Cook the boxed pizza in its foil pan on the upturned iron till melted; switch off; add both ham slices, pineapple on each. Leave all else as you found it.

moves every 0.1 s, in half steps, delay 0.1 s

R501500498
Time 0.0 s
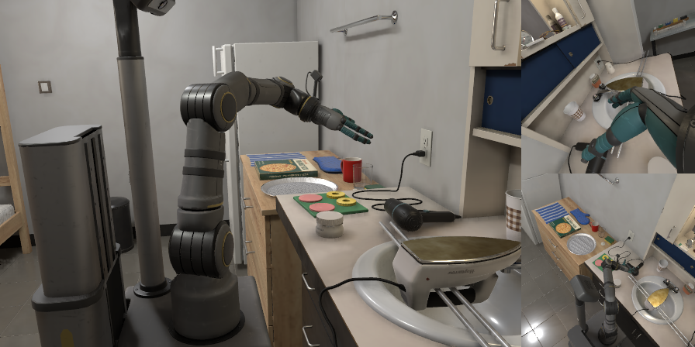C514 R559539515587540530520526406081t513490603i518589604m503590605e475518457

R501494498
R501480498e500482500
R501464498e500464500
R502454496e500452500
R502458496e500454500
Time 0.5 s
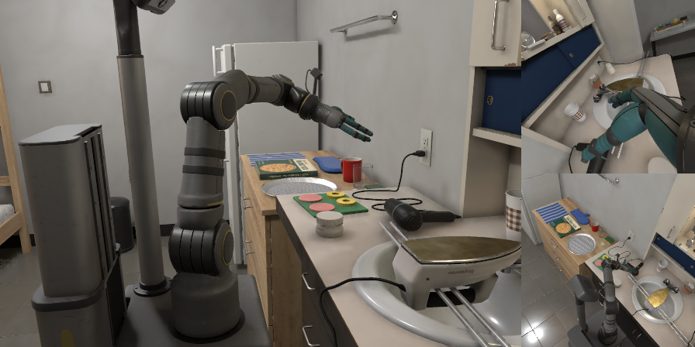C514 R559537515587540530520526406081t513490603i518589604m503590605e475516457

hold
hold
hold
hold
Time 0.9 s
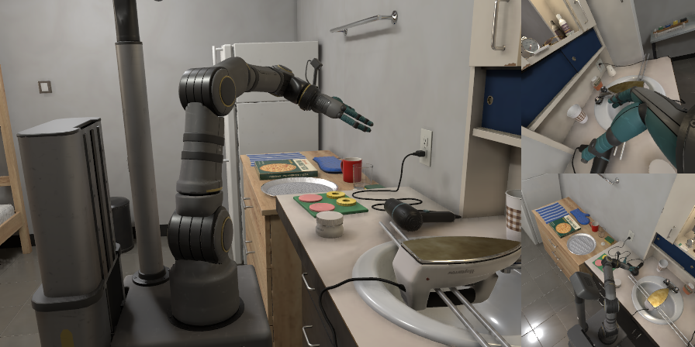C514 R559532515587540530520526406081t513490603i518589604m503590605e475511457

hold
R504498497
R508498498500496500500
R520498497499490497500
R532500495497482494500
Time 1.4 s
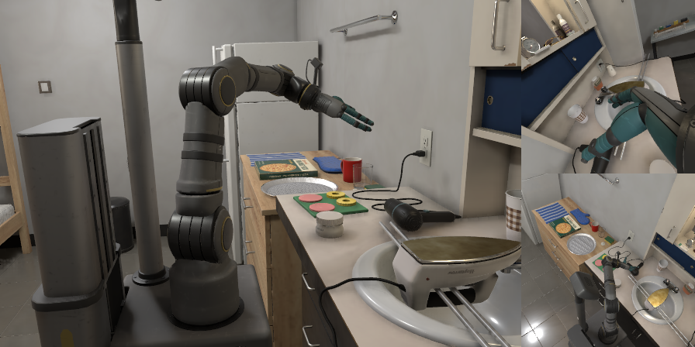C514 R559532515586540530521526406081t513490603i518589604m503590605e475511457

R544500494493472492500
R550500490490462490500
R555500491487454486500
R551504489483444484500
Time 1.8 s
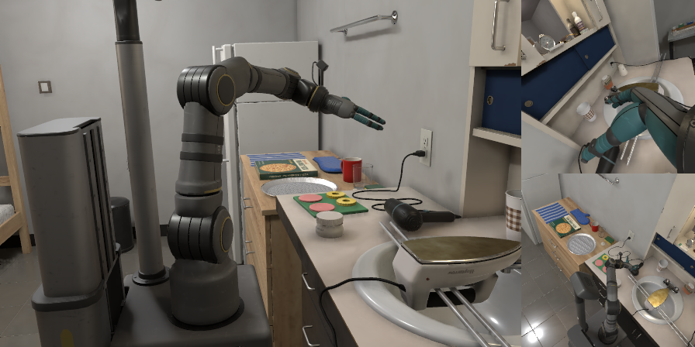C514 R565532514583538541535521409081t513490603i518589604m503590605e475510454

R543510491479436484500
R530516491473428483500e471496439
R521526491466422482500e464498445
R518532483457418482500e464500456
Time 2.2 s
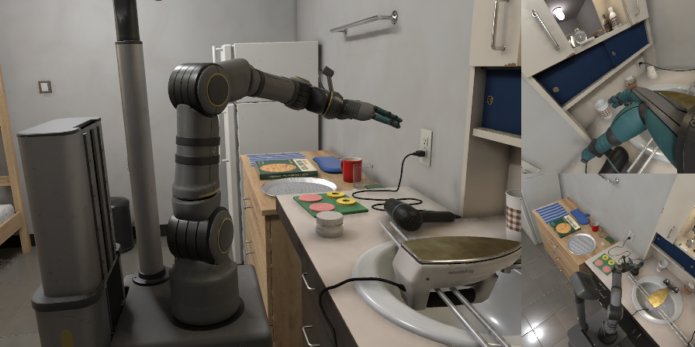C514 R571534514569537562564508424081t513490603i518589604m503590605e473509445

R527540471451418481500
R542544450445420480500
R556550421441426480500
R564558380433432480500
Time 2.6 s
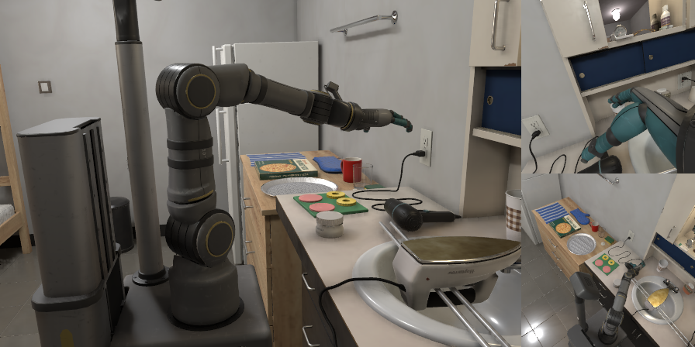C514 R575539510544549575589484458081t513490603i518589604m503590605e468509439

R565562322429440480500
R562560255425452479500
R544556191424464478500
R511550155421472478500
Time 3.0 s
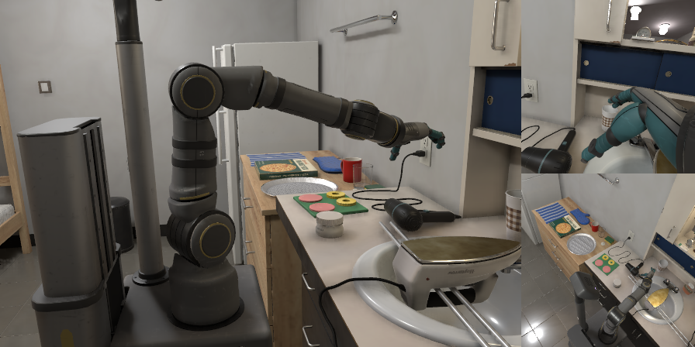C514 R585549483529571564594465496081t513490603i518589604m503590605e471509440

R468542150424478480500
R428536174431480486500
R399528213439482490500
R384520262448484495500
